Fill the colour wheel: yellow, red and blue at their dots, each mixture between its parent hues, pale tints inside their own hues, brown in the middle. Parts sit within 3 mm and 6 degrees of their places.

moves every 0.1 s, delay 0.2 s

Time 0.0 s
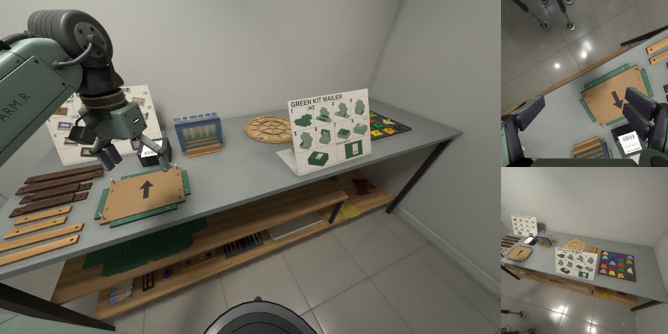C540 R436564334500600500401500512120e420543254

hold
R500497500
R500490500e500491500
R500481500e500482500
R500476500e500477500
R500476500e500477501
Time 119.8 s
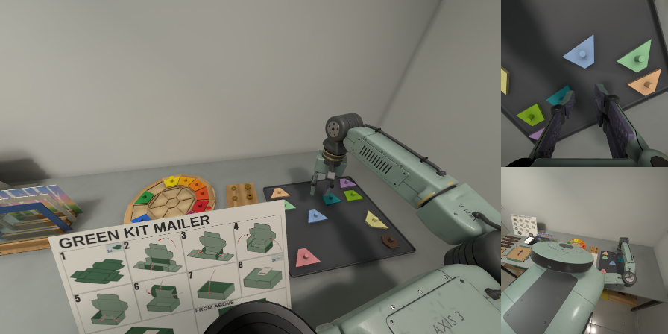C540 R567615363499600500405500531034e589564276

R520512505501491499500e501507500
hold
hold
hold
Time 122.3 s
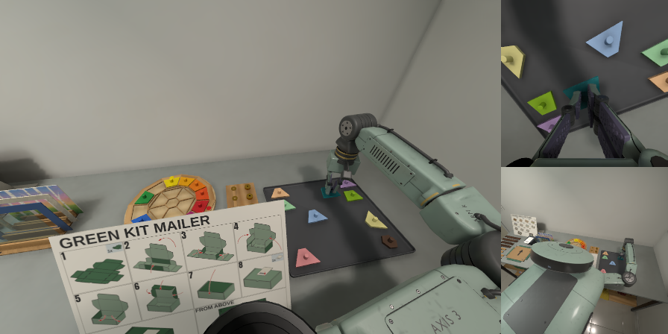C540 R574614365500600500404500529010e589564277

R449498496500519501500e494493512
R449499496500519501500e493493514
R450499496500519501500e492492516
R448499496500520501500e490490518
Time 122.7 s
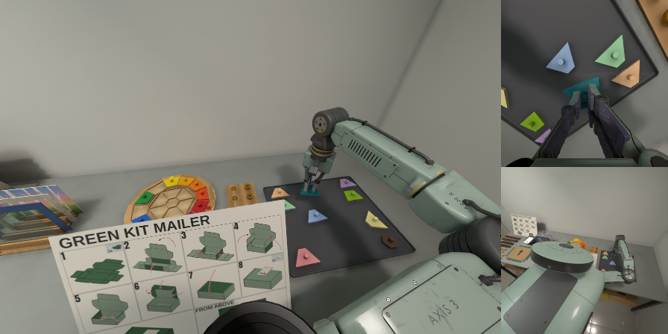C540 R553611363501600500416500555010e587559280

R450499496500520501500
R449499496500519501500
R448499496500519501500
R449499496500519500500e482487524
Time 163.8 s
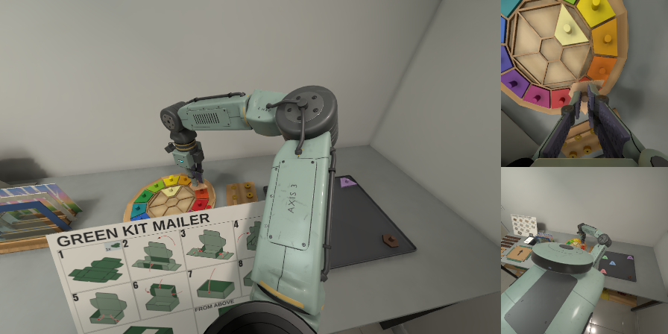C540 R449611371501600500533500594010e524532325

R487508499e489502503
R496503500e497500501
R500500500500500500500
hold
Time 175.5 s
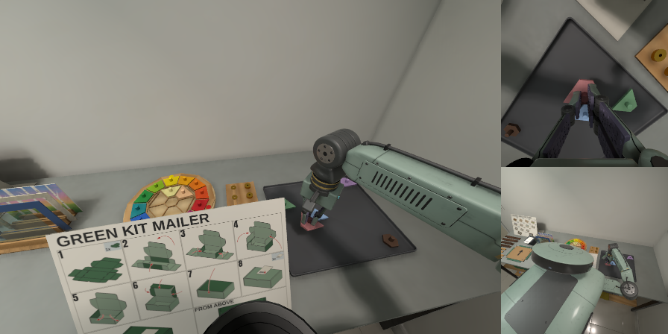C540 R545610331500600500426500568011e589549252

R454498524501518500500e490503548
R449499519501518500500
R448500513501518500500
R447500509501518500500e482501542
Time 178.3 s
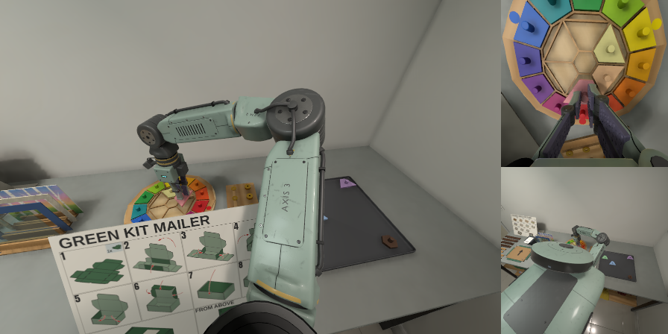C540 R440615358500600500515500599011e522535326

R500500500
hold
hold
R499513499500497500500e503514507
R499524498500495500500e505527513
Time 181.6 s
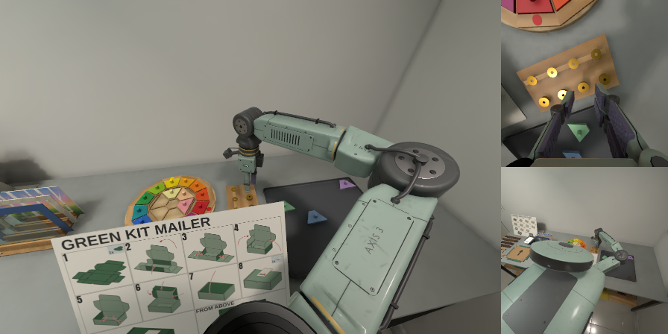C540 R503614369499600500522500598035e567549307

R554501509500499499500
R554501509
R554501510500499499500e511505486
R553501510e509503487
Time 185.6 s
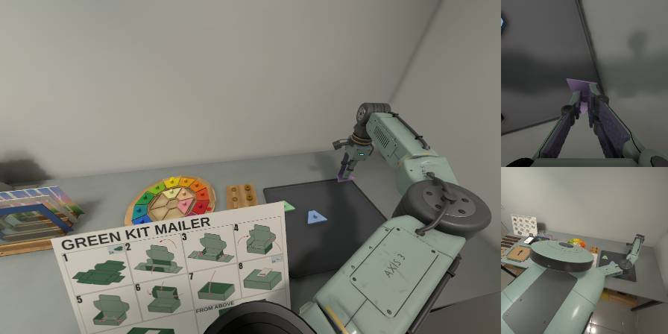C540 R595614385501600500515499599010e578561297

R445499488e504492488
R444499488e502493491
R445499487e500493496
R445499487e499493498
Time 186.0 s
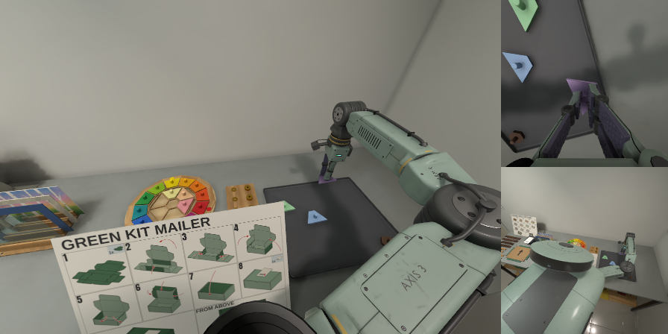C540 R576613381501600500515500599010e581556290

R445499488e497494502
R446499489500501501500e495494506
R446500489e494495508
R444500487e492493510
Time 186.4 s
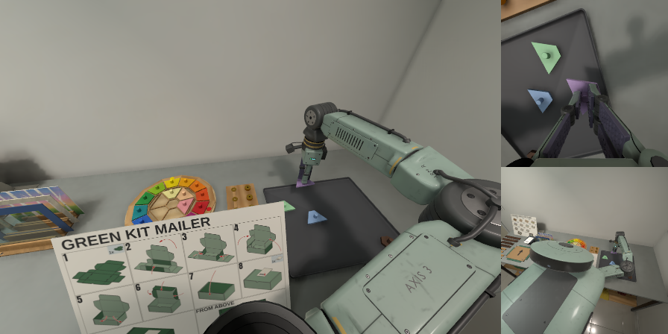C540 R550612375501600500515500599010e581553289

R446500487e490493513
R446500488e488494516
R446500488e486495518
R447500488e484494519
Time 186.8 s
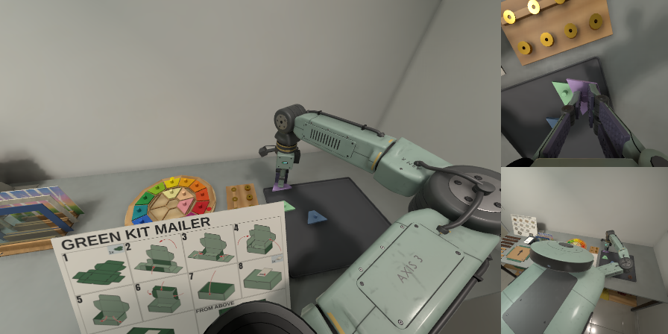C540 R527612370500600500516500599010e577550293

R446500488e482494521
R446500488e480495523
R446501488e477495524
R447502488e475495524
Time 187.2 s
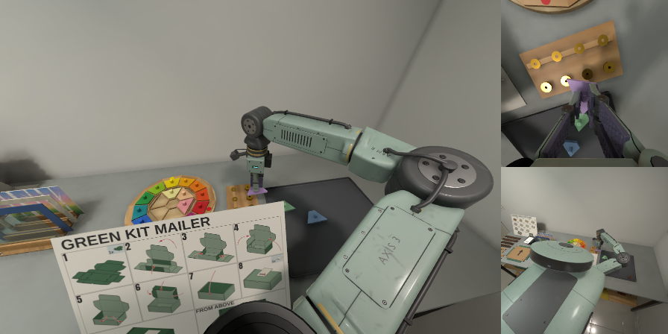C540 R504612364500600500516500599010e571547302

R446502488e472496525
R446501488e470497525
R447501488e467496524
R446502487500499500500e464497524
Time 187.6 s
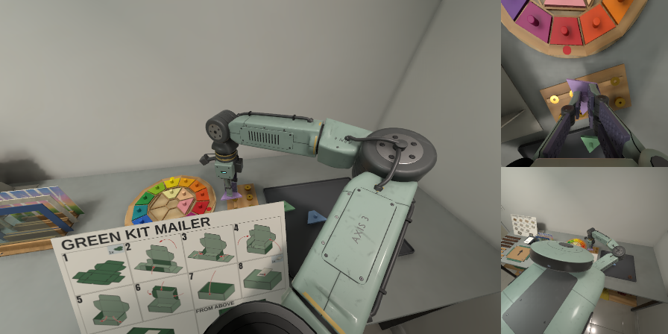C540 R481613359500600500516500599010e560545312

R446503487500498501500e459489520
R446503488500497501500e453472511
R447502488500496501500e448464505
R447502488500494501500e449474505
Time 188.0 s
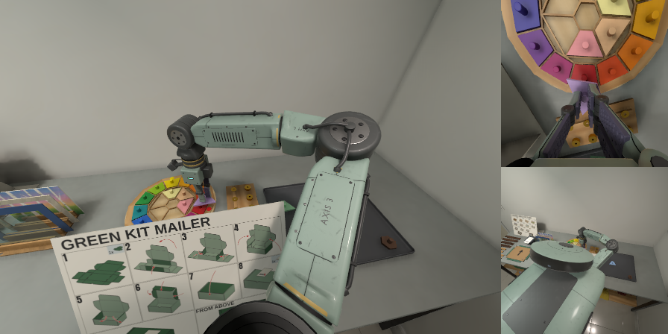C540 R458614354500600500514500599010e544542322

R451504489500493501500e455490508
R461508492500494500500e465501509
R473511494501495500500e476504508
R486508497e489503504
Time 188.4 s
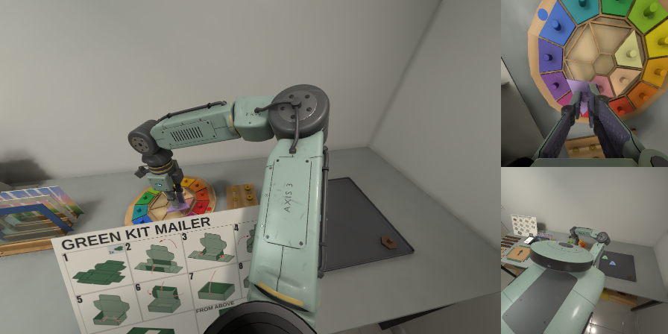C540 R437616349500600499505501600010e523532325

hold
hold
hold
R500510500e497499500
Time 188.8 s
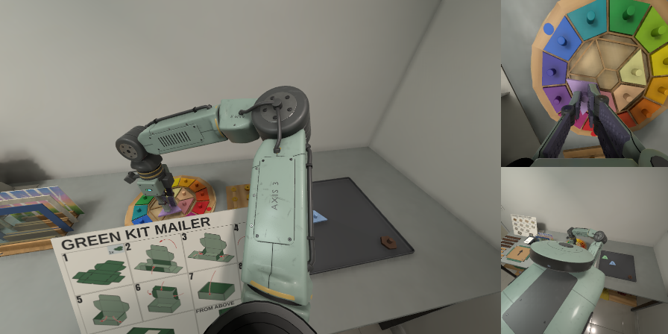C540 R431618348500600500502500600010e516533327

R501520500e494498500
R501520500500501500500e494498500
R500513501e496499500
R500506501e498500500
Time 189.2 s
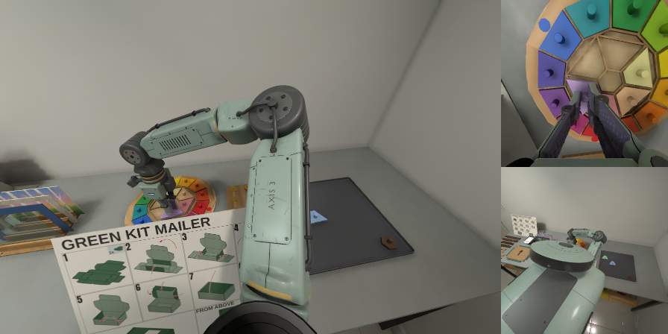C540 R432624348500600500502500600010e515533327

R500502500
hold
hold
R500500500500500500510
hold
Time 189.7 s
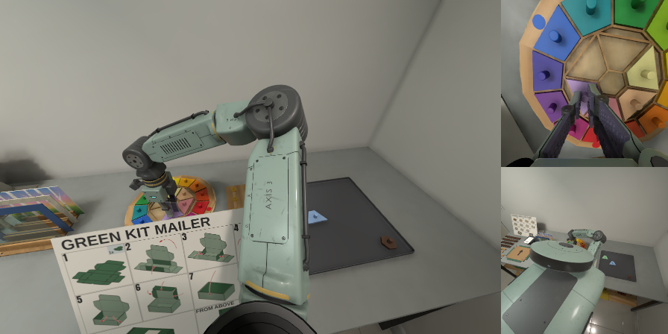C540 R432626348500600500503500600010e514533327

hold
hold
R501492500500500500514
R504479500500501500500
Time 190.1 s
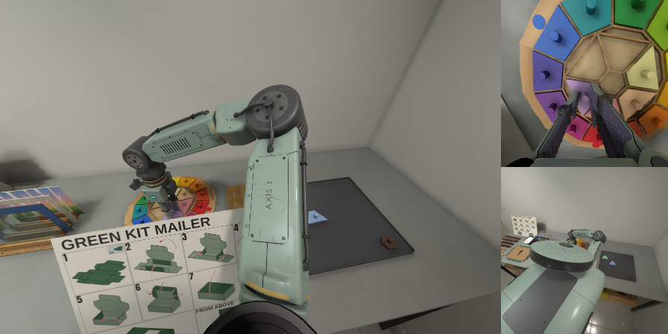C540 R432626348500600500503500600020e514533327

R517472500500502500500e522494492
R536477499499503500500e540500491
R551486500499503500500e553509491
R558493500e561521491
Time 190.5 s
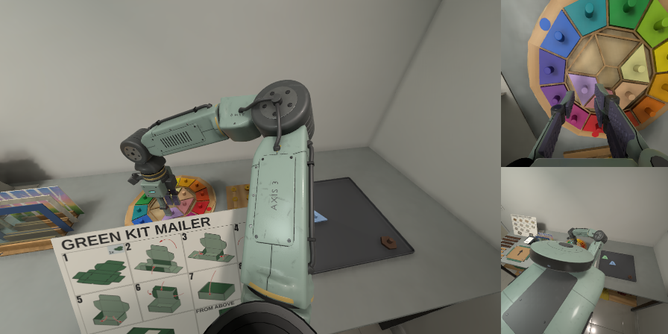C540 R435618348500600501504499600034e518530325

R559497499500499500500e563535491
R558499499500497499500e560540488
R558499500500493499500e553530480
R559500499499488499500e548518472
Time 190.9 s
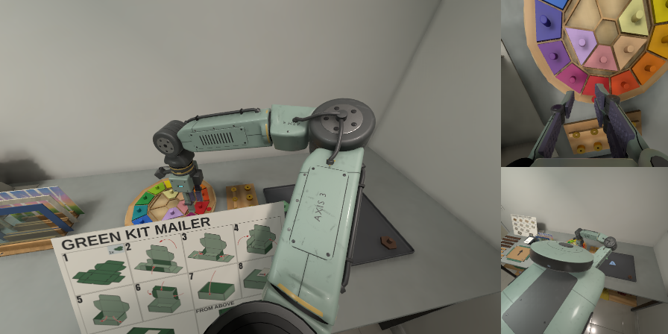C540 R457614348499600500506500600034e543538321

R560500499499484499500e545512466
R559500499499483499500e541511464
R558501500500483499500e537513463
R558501500500483499500e534514462
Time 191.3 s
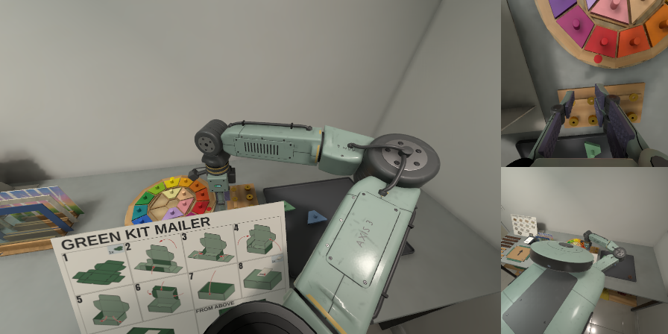C540 R482614347500600500491500600034e564548310

R558501499500483500500e530514461
R558502499499483499500e527513461
R558503499500483499500e522511461
R557503499500483499500e518506461
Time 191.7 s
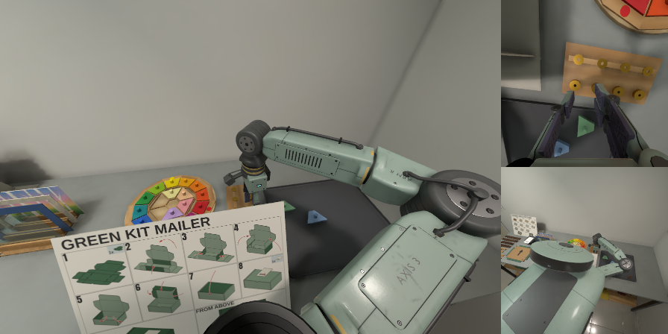C540 R507614347499600500466499594034e579554293

R559502499500483499500e515505462
R558503498500483499500e513509465
R559505498500482499500e511511467
R557506498500483500500e508511472
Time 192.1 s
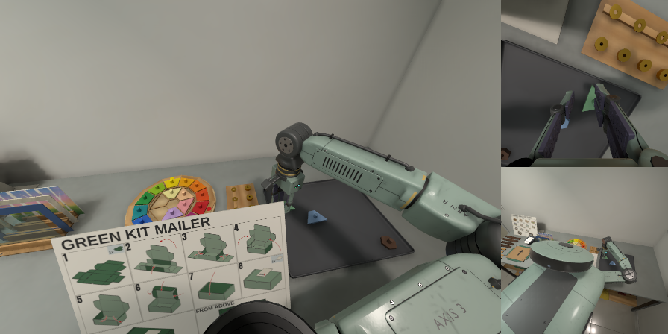C540 R531615347500600500444500583034e588558276

R550509499499485500500
R536513499500488499500
R521513500500492499500
R507506500
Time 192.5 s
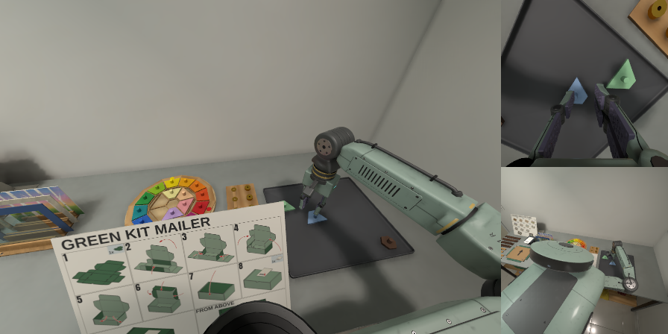C540 R554618346499600500426499568034e592563264

hold
hold
R500500500
R499504500
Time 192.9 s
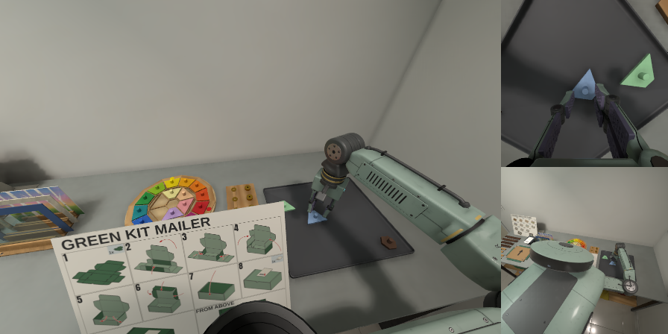C540 R560621346499600500422500562034e592566262

R498511500
R498514500
R499513500
R500509500500501500466
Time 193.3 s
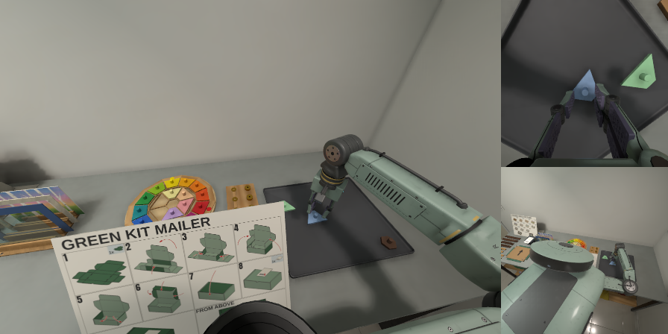C540 R559623346500600500422500562034e593567262

R500507500
R500504501
hold
R500500500
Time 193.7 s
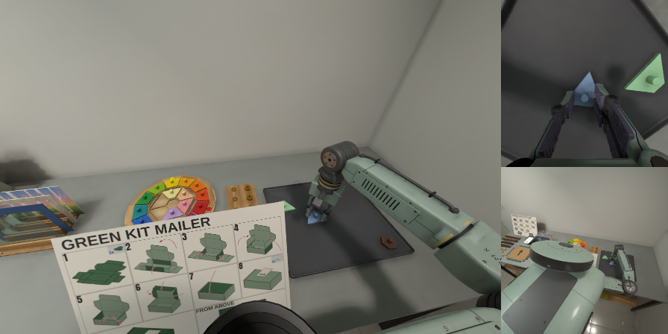C540 R559627346500600500422500563034e593569262

hold
hold
hold
hold
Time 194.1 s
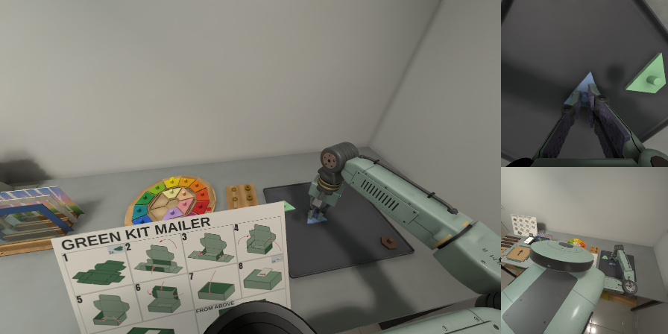C540 R559628346500600500422500563011e593570262

R500486500500501500500
R497472500500504500500e498484501
R484466500500508500500e496477506
R470469501500512500500e494477513
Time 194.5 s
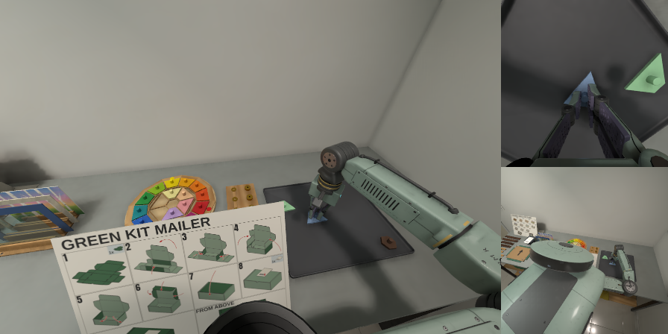C540 R559627346500600500422500563011e593569262

R456479502500515500500e493481520
R448491502500515500500e492486525
R445497502500515500500e490487529
R445498502500515501500e488488531
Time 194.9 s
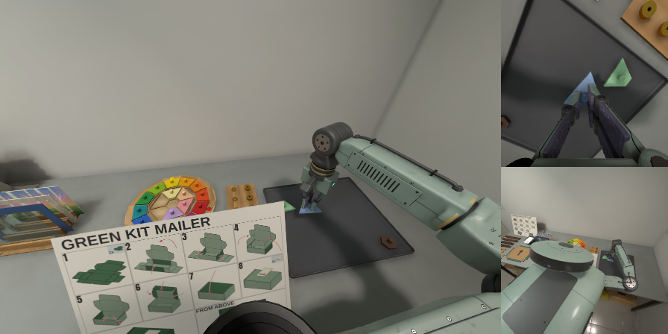C540 R548613346500600500434500575010e591560267

R444498502500516501500e485487534
R445499502500515501500e482486535
R445499502500515501500
R444499502500515501500
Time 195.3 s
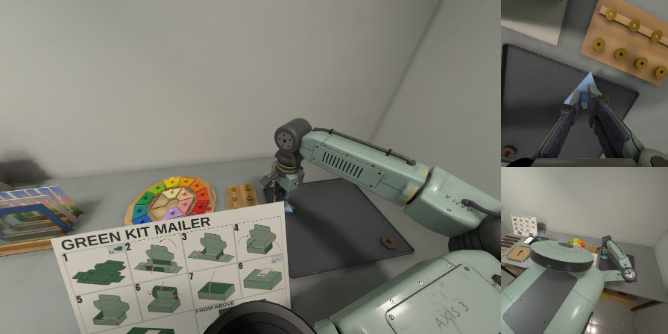C540 R525612347500600500452500588010e585554280

R445500502500515500500
R445500502500515500500e470486537
R446500501501515501500e468489535
R446500501501515501500e469504538
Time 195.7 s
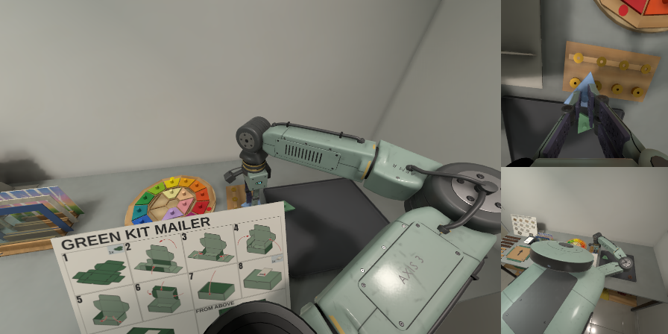C540 R501612348501600500472501596010e575548297

R445501502500516501500e465508539
R445502502500515501500e460501535
R444501502500513500500e456494531
R445501502501509500500e453481523
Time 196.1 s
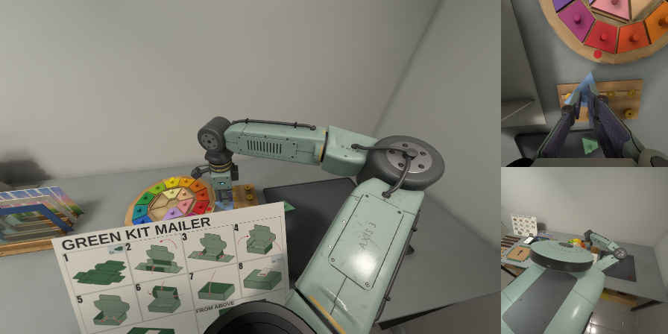C540 R478612348500600500494500600010e561548312

R444502502e446465514
R445502502e442459506
R445502502e443470505
R445503502500498501500e445484507
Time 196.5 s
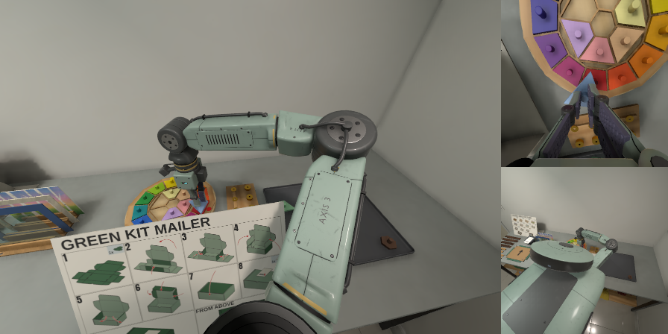C540 R455613349501600500508500600010e539540323

R447504502500497501500e450497509
R450505502500496501500e455506510
R460509502e465509509
R473511501501498501500e476508506
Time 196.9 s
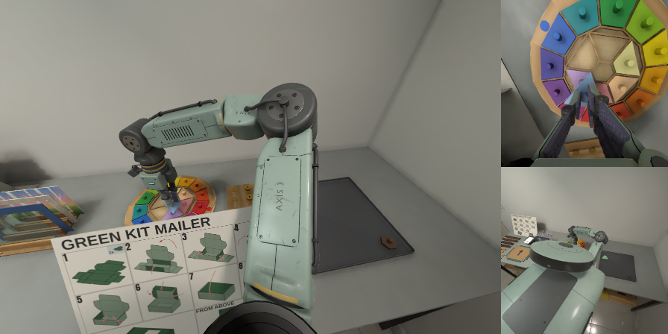C540 R432614350501600499506500600010e516532326

R486508501
R496503501
hold
hold
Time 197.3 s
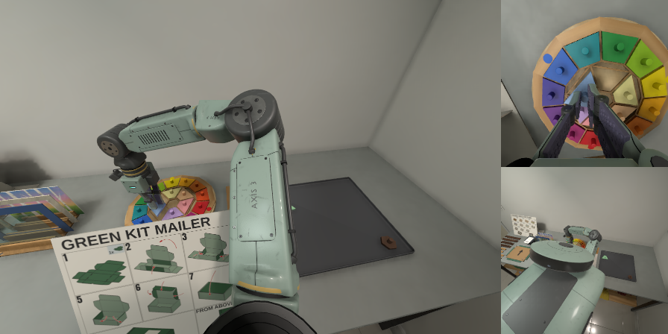C540 R419618350500600500503500600010e504535329

R500510500500499500500
R500520500500498500500
R500520500e497506503
R500513500e497501501
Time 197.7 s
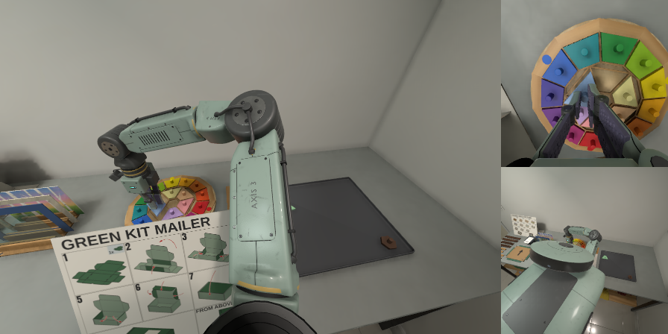C540 R419620351500600500502500600010e504536330

R500505500e498499500
R500502500
hold
hold
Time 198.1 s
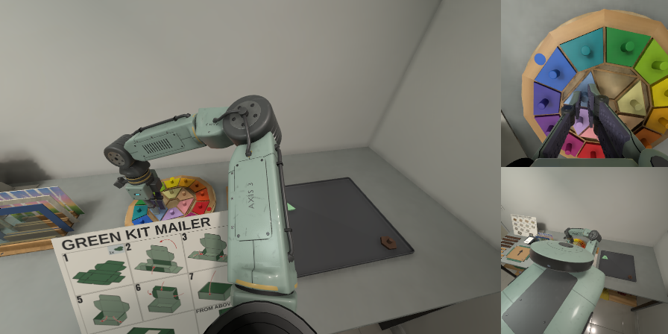C540 R419626351500600500501500600010e503538331

R500501500500500500510
hold
R500500500
hold
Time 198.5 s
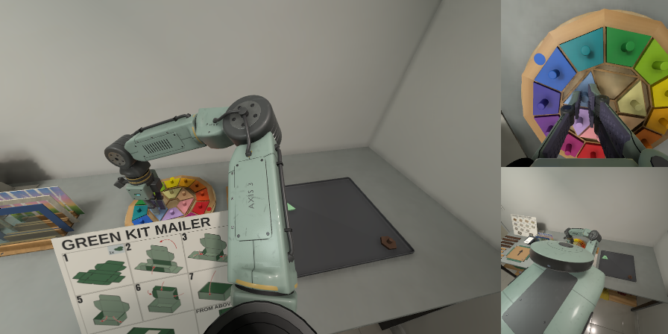C540 R419626350500600500501500600015e503538331

R501492500500501500513
R503480500500503500500e503488493
R514474501500504500500e512481489
R530476502500504500500e529485490
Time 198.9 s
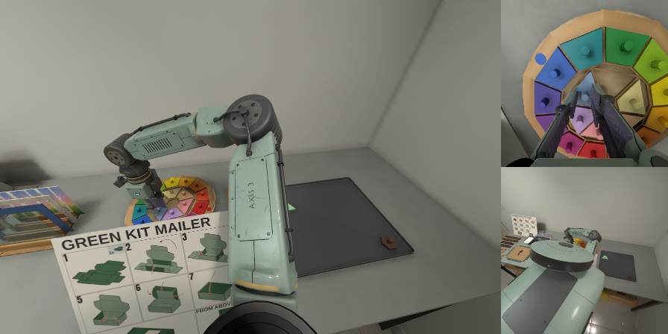C540 R419624350500600500502500600027e503538330

R544484503500504500500
R552492504499504500500e548496491
R554497503499504500500e551506492
R554498503e554519495
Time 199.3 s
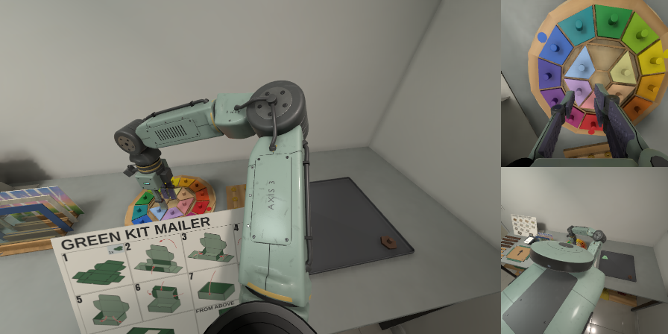C540 R433615351500600501508499600034e514531326

R553499503500502499500e555529496
R553499504500502499500e554535494
R553500504499499499500e550533489
R554500504499492499500e545521481
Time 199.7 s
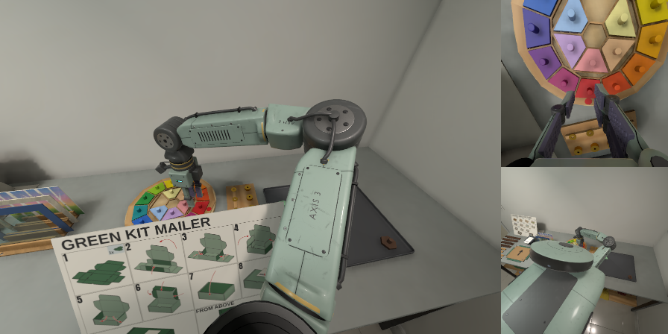C540 R456614352500600501512500599034e537537323

R555501504500487499500e542512475
R554501503500485499500e538509473
R554502503500484499500e537510471
R554502504500484500500e534509469
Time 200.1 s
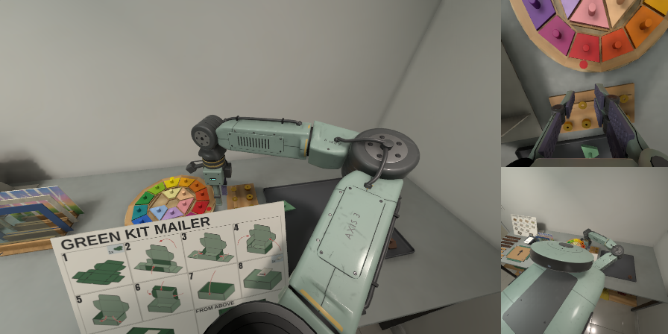C540 R478614354500600500500500600034e557547315

R553502503499485500500
R554503503499485499500
R552503504500485499500
R553503504500485499500e522510470
